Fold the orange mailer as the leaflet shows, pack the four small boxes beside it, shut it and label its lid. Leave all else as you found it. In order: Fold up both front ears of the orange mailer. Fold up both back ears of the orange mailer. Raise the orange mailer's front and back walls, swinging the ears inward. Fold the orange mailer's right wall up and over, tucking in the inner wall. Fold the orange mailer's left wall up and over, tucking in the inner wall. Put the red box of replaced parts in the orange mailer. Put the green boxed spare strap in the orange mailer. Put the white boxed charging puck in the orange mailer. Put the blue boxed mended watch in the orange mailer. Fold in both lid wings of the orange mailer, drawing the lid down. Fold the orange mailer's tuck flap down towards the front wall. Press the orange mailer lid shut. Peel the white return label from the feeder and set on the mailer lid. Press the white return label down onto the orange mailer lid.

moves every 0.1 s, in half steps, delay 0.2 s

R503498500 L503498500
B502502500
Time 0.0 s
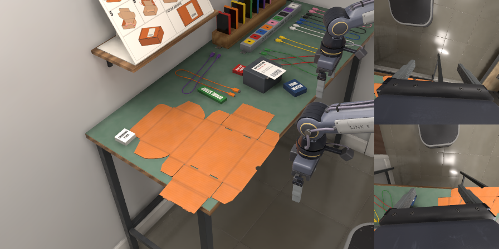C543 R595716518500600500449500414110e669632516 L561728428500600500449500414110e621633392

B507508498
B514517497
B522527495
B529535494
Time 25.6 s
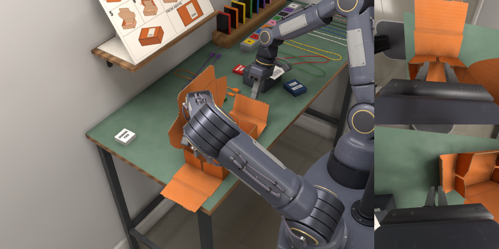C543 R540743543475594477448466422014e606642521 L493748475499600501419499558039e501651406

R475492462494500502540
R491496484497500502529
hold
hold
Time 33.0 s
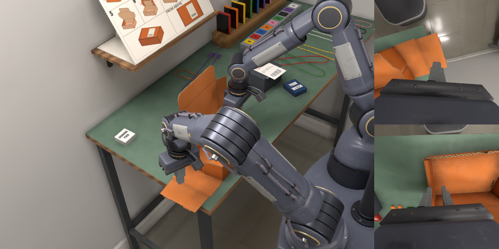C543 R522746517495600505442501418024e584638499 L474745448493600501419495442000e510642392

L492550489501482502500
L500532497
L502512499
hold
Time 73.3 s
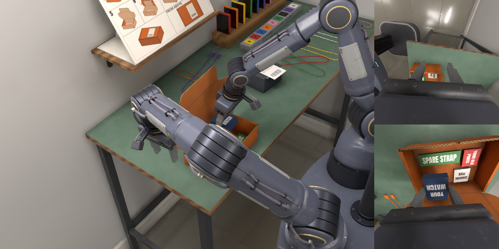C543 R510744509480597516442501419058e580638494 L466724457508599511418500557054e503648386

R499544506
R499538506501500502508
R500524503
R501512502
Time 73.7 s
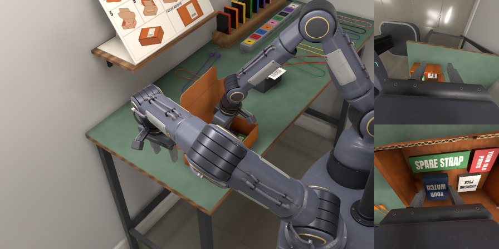C543 R508756510479597515442500419058e574642494 L467724457508599511418500557054e503648386

R503502500
R503500500
hold
hold
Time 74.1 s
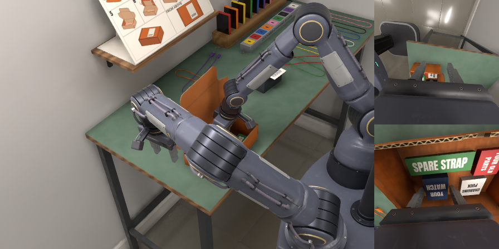C543 R508760511479596516442500419066e571644494 L467724457508599511418500557054e503648386

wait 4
R504498502
hold
hold
R503500500
hold
R503498500500500500489
R502472499 L501498509
R502438499 L500496520
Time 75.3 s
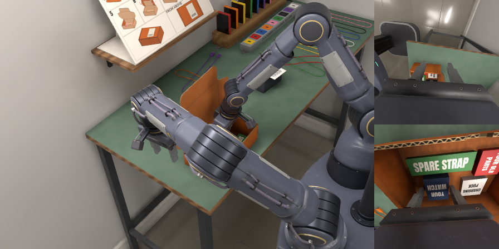C543 R508760511479596516442500419066e571644494 L466724457508599511418500557054e503648386

R503404500500498500500 L497496527
R507388502499494498500 L497496527
R524396520500474497500 L497496527
R546420543501448494500 L499496526
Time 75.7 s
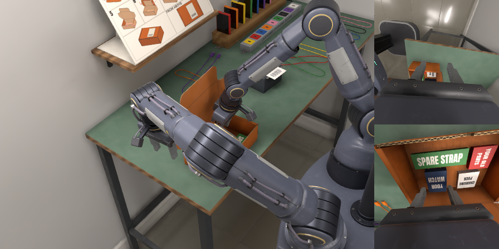C543 R508749511479596515442500418055e579639495 L466724461508599511418500557054e502649389

R564450560501430494500 L502496526
R566474561500424493500 L506498525
R568484562501422492500 L509500523
R568484562502422493500 L513502521
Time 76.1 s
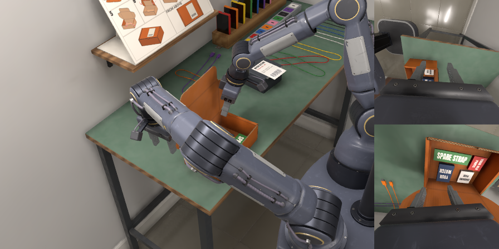C543 R516732518478597509470502405055e596635503 L465723466508599511418500557054e500651393

R568484562501422494500 L515502521
R565484562501420494500 L514500519
R538482569502420493500 L514500519
R500478572502422493500 L513500518
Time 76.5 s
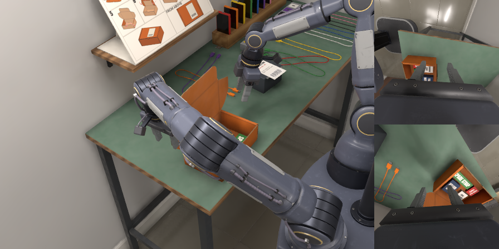C543 R530728531481598498525503403055e608636510 L467724471508599511418500557054e499652396

R451480558501432492500 L511502515
R415484537501444494500 L508502511
R417492501502464496500 L509500509
R443500470 L508500507
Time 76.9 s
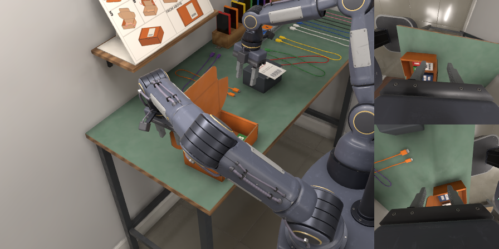C543 R528724546490599489575500433055e599644521 L470724475508599511418500557054e499652399

R464502457501496502500 L510498507
R476502463 L510500507
R485502476 L506500505
hold
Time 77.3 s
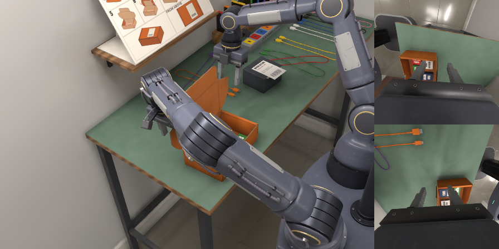C543 R517724542492599489582500442055e592646521 L471724477508599511418500557054e499652400

hold
hold
hold
Re502508513
Re508516524 L502498499
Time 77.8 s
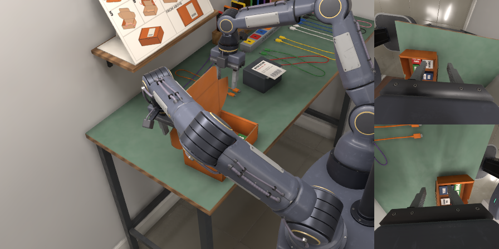C543 R515724540492599489582500442055e591646520 L472724478508599511418500557054e499652401

Re511520532
Re511522532
Re510522530
Re508522529
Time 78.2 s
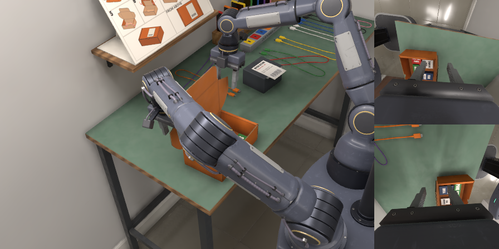C543 R515725540492599489582500442055e593648524 L472724478508599511418500557054e499652401

hold
hold
hold
R500498497500500500465 L502500499500502500466
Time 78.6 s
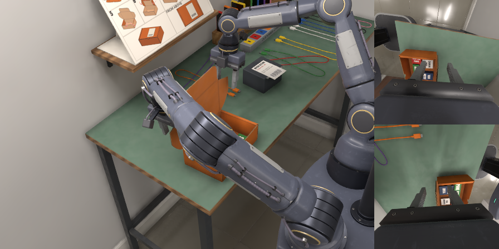C543 R515724540492599489582500442055e595652529 L472724478508599511418500557054e499652401

R502498496500500500460 L502500499501502502460
R502498496500502500460 L502498499501500502460
R503498498500502500460 L503498498500498500460
R502498499500502500468 L503498498500496500500
R503500498500504500500 L503500498500496500460
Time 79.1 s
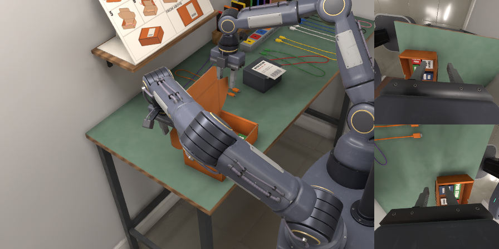C543 R515724539492599489581500442032e595651529 L472725478508599511419500558054e499652401

R506500495500514500500 L506498495500488500500
R509500491500526500500 L511498495500474500500
R514500485500546500500 L519498491500454500500
R517500480500564500500 L526498491500436500500
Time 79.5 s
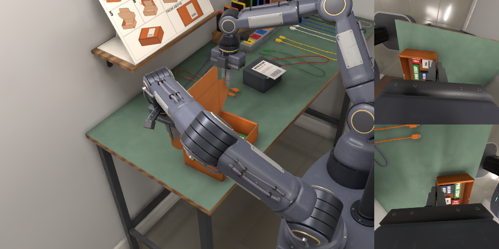C543 R516724539492599489579500438002e596651528 L472725477507599512416500554003e500651400

R518500470500580500500 L534498492500420500500
R516500464500592500500 L539498496501408502500e536470496
R511500460501598502500 L541498502501402502500
R507500458502598503500 L543500508504402502500
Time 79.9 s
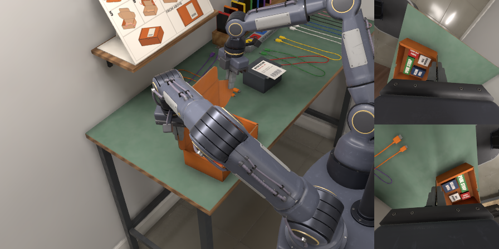C543 R519724535488599493547500412002e600645523 L477725476502599514401500515002e506646398

R502502459503592508500 L541502512506410505500
R503506460504584512500 L538504512511418509500
R505510462507572520500e514480468 L539508509517428513500
R508512467510556525500 L535512504520444517500
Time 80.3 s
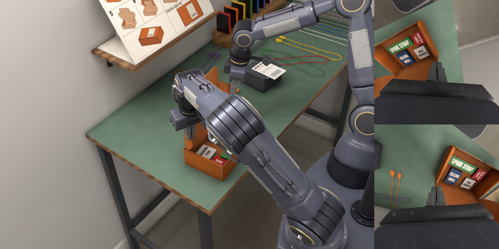C543 R520725526483598506473501404002e603638512 L486725477488598514418498442002e516639400

R513516473514540529500 L530516498524462522500
R515520479518524531500 L527520493524478527500
R519522481521510532500 L523522488525490531500
R521526485524504532500 L521526485524496532500
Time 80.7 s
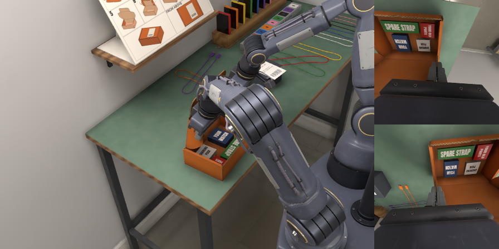C543 R521727521471594521442500419002e607634507 L491727478471594520443500418002e523635399

R518524487520502527500 L518524487521500529500
R513522491519500523500 L515524487519500526500
R512520493518500521500 L512522489516500523500
R512524496518500521500 L510524490516500525500
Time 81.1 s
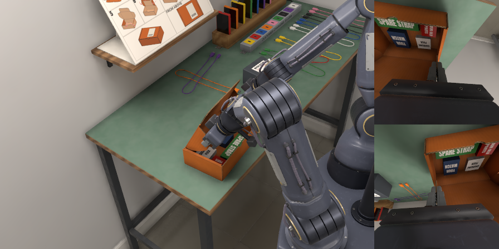C543 R525733517450579536439497421002e609631500 L496733476449579535445502416002e532631400

R512526496520500525500 L509526489516502528500
R509526496522498524500 L507528490516502528500
R508524497521498522500 L506526491517502527500
R503516498515500517500 L505520494513502518500
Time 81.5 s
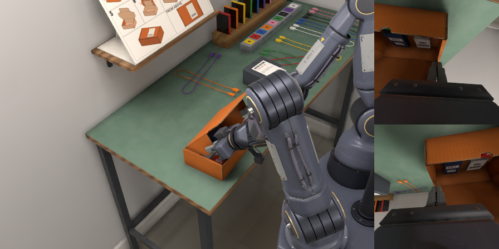C543 R528738516437563545441498419002e600634503 L498738474437563544443501418002e531634411

R500508497506500508500 L503510498506500508500
hold
hold
L502500499500500500514
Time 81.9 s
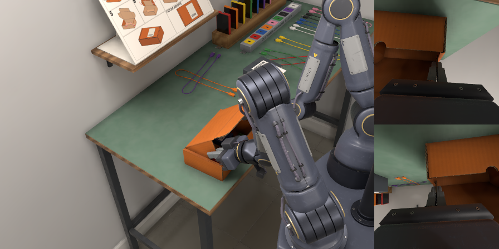C543 R528741516430552549442499419002e591638506 L498741473430553549443500418002e529637419

hold
L502500499500498500500
L506496498e510496500
L511492492
L527478480
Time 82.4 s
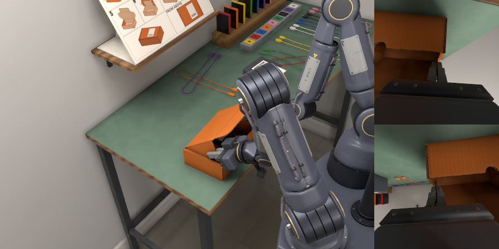C543 R528741516430552549442499419002e591638506 L498741473430553548443500418006e530637419

R502498499 L539468462498498497500
L526474434489492481500
L502488412480486465500
L482496424478484456500
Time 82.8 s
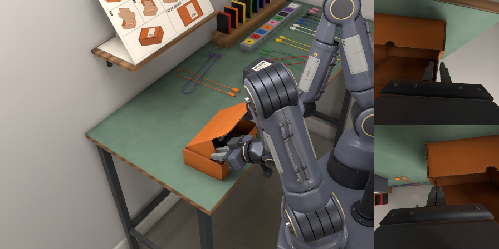C543 R528741516431553549442499418002e592637505 L503737469430554548444500417016e534634413

L470496455479484458500
L462496471479484458500
L463494480481488457540e485506466
L468488494490494453540e474510472
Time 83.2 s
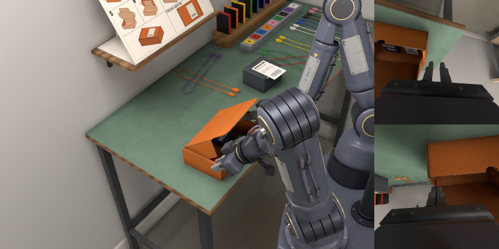C543 R528741516431553549442500419002e592638505 L501736455444576532453502412016e536630388

L469482508500500448540e465514479
L473480517508506450540e461514491
L480488530522516449540e454518494
L485496541537522449540
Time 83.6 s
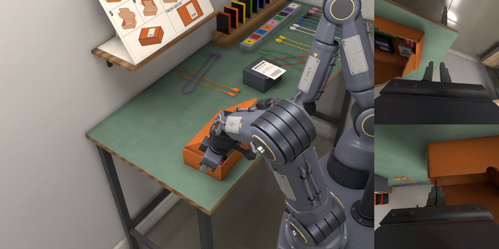C543 R528741516431553549442500419002e592637505 L492733454475594524460512409024e530633381

L485500548551526448534
L486498555560528446500
L495498568561528448500
L513502582558526450500
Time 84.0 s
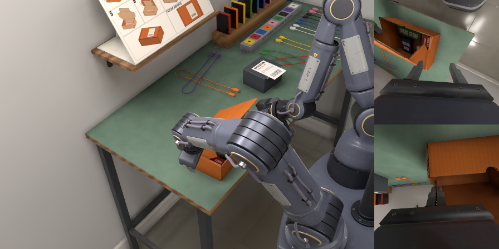C543 R528741516431553549442500419002e592637505 L489732461510589545458545421075e520637380

L528504579545520463500
R502498499501500502514 L532506561526512478500
R500498500 L528508539513506491500
R500498503500498500500 L517514517505502496500
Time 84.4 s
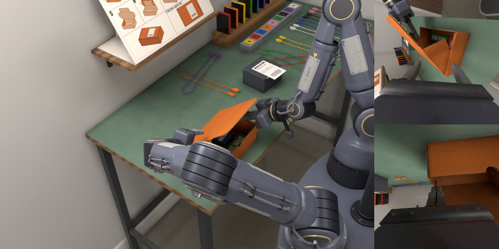C543 R528741516431553549442500419002e592637505 L490733478547554570469584455080e495657382

R501496502 L507518502
R506494498 L502520499
R522484486 L502516499
R541470475
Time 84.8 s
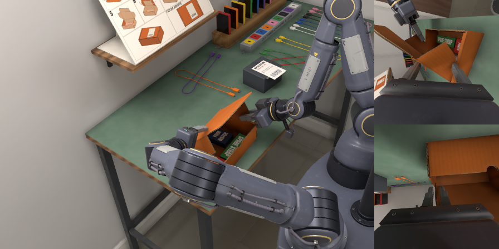C543 R528741516431553548443500418016e592637506 L493735482549550571471587459080e492660383

R565470487490506493500 L503512498
R583486519472518478500
R571496537464522474500 L503512498
R539498536466518478500
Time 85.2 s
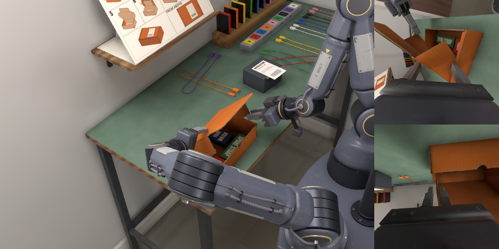C543 R536736513432556548441499419016e604633503 L493736482549549572471587460078e492661383

R515502534470516480500
R508502534473516480500
R508500534474514482500
R506496532473514483520
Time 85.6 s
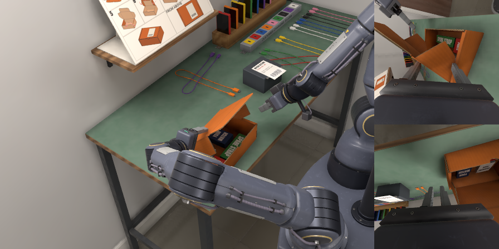C543 R545736520450576541430492429016e625631500 L493736482549549572471587460078e492661383

R503492525469514485500
R499486518465514486500e496506518
R496484515465512486500e492508523
R495482514465512489500e489508525
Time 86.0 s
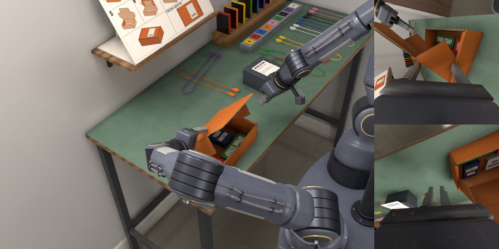C543 R546735527463588529422487439018e625631500 L493736482549549572471587460078e492661383

R495474504449514498500e496510525
R495464494431518508500
R494456482420516519500
R492450471416516527500
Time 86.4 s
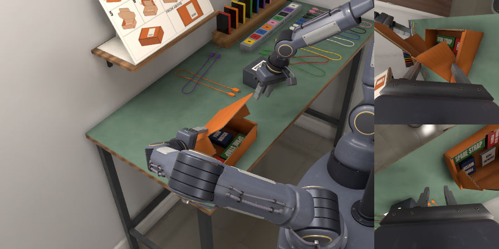C543 R545732530471596505415477452036e624633505 L493736482549549572471587460078e492661383

R492448469418516533500
R492446469416518534500
R490444470416518534500
R486446468416518534500
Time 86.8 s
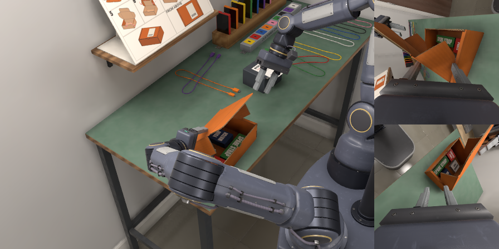C543 R544722526454578457418444486036e625636511 L493736482549550572471587460078e492661383

R467462452428514530500
R445486434446510522500
R438502431469506512500
R450508445
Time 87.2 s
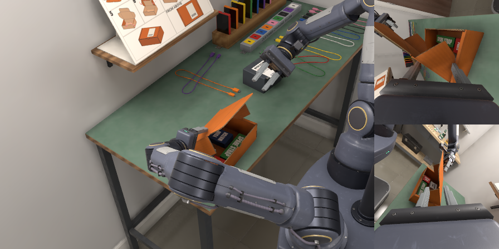C543 R540712519434532432434431531036e623641520 L493736482549550572471587460078e492661383

R472508466
hold
R499500496
R502500499
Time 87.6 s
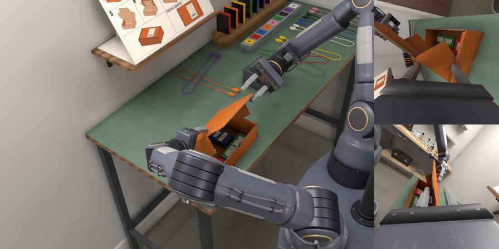C543 R529713508431519430439433542036e618644525 L493736482549550572471587460078e492661383

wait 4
R499500498
hold
hold
hold
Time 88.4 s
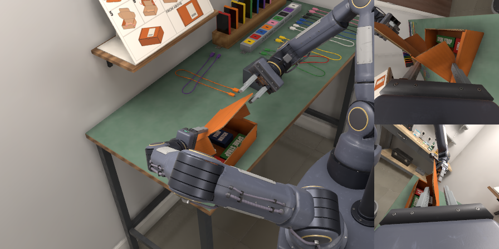C543 R529713508431520431439433542036e618644525 L493736482549550572471587460078e492661383

R504498499501502502476
R506498501502504503464
R504500499504504505500
hold
hold
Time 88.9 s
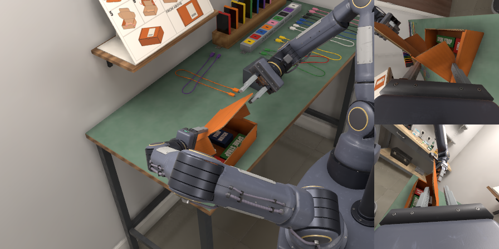C543 R529713508430519432440432542036e618644525 L493736482549550572471587460078e492661383

R502498499502500503500
R505502496508500514500
R508506494517500527500
R513518491534500550500
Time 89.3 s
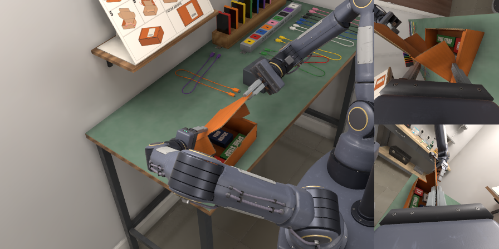C543 R530713507429519433442429541002e619644525 L493736482549549572472587460079e492661383

R515528489551498570500e511538546
R515536489561498584500e530572575
R510540493564500592500e533600590
R505538496564500592500e522608585
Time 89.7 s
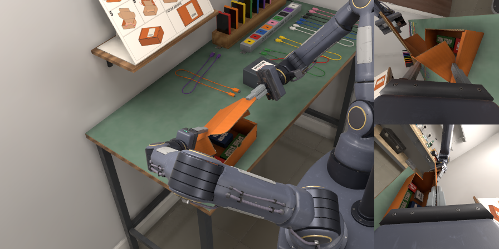C543 R532717506424510436468408523002e620648529 L493736482549550572471587460078e492661383

R497532502561500584500
R494526505553500573500
R494520505541500557518
R497510502523500528500
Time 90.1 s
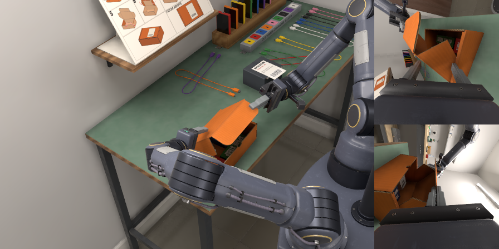C543 R533724505424490436529406480002e625668546 L493736482549550571471587460078e492661383

R500500500502500499526
R506488498479500468500
R514482502465500451500
R533482518469500454500
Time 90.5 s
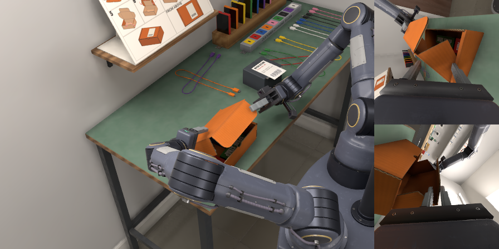C543 R532726506426485434547418467028e624673549 L493736482549550571471587460078e492661383

R546482533485494462500
R535472534522476472500
R512460523556456482500
R492454513576444489500
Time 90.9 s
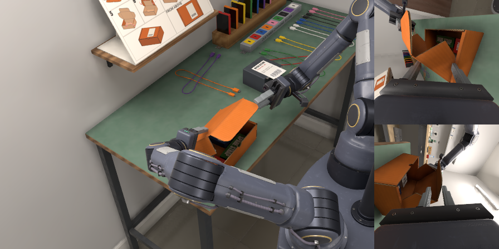C543 R538723510424496435521404482028e627662542 L493736482549550571471587460078e492661383

R481456509581442493540
R474460502582442494540
R470466492581442496540
R460478475582442497540
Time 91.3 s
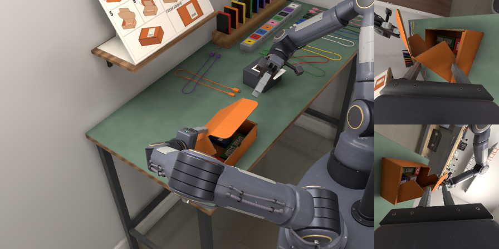C543 R537715514452538421524419447028e622648529 L493736482549550572471587460078e492661383

R449490458581442496534
R443494445581442496500
R439498440579444497500
R436504435573448499500
